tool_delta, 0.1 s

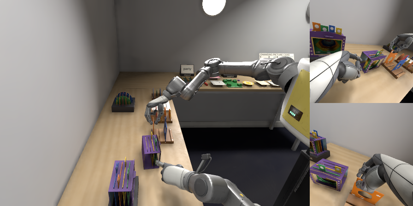R 5 512 780, -6 94 -34, -100 -8 -4, 9, tips 16 37 134, 25 63 135, 7 62 135, -11 43 72. L 88 569 521, 12 64 76, 99 1 -16, 0, tips 27 -85 102, 31 -119 131, 6 -43 70, -10 -40 64. Base. Camera 1496, 1 46 89, 100 -2 0

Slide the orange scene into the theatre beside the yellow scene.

R500500500500500500494t500502500i500496500m500495500r500500500 L500500500t500500501m500501499r500500500 B500500500
